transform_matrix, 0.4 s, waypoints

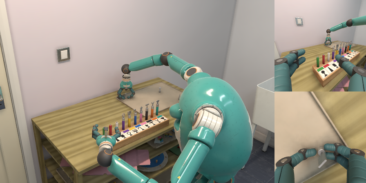R 490 -551 3, 0 0 -100, 98 20 0, 17, tips 0 -17 129, 12 17 130, -12 16 130. L 498 120 187, 18 -98 -5, -98 -18 -7, 80, tips 0 49 145, 12 -48 147, -12 -48 147. Base. Camera 252 1265 977, 8 -89 -45, -99 -10 3
right matrix: -0.196 0.981 0.003 0.490 0.981 0.196 0.001 -0.551 0.000 0.003 -1.000 0.003; gripper: 0.017; thumb: 0.000 -0.017 0.129; index: 0.012 0.017 0.130; middle: -0.012 0.016 0.130
left matrix: -0.064 -0.981 0.185 0.498 -0.059 -0.181 -0.982 0.120 0.996 -0.073 -0.046 0.187; gripper: 0.080; thumb: 0.000 0.049 0.145; index: 0.012 -0.048 0.147; middle: -0.012 -0.048 0.147
base: 0.000 0.000 0.000

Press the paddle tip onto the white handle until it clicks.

right matrix: -0.196 0.981 0.001 0.492 0.981 0.196 0.001 -0.551 0.000 0.001 -1.000 0.007; thumb: 0.000 -0.018 0.130; index: 0.012 0.017 0.131
left matrix: -0.063 -0.981 0.185 0.499 -0.059 -0.181 -0.982 0.120 0.996 -0.072 -0.046 0.186
